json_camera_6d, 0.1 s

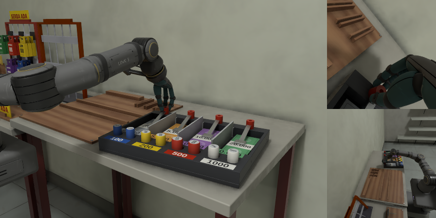R -1 -5 957, 1 97 25, 58 -21 79, 12, tips 11 30 105, 18 53 106, 2 57 106. Base. Camera 324, -1 -96 -29
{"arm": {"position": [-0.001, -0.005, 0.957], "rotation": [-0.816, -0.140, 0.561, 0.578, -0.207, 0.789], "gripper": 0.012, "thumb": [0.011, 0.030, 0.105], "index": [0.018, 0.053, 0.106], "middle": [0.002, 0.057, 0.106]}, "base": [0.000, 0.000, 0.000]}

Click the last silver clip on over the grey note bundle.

{"arm": {"position": [0.000, -0.002, 0.958], "rotation": [-0.816, -0.143, 0.559, 0.577, -0.205, 0.790], "gripper": 0.000, "thumb": [0.012, 0.040, 0.103], "index": [0.018, 0.050, 0.105], "middle": [0.003, 0.051, 0.105]}, "base": [0.000, 0.000, 0.000]}
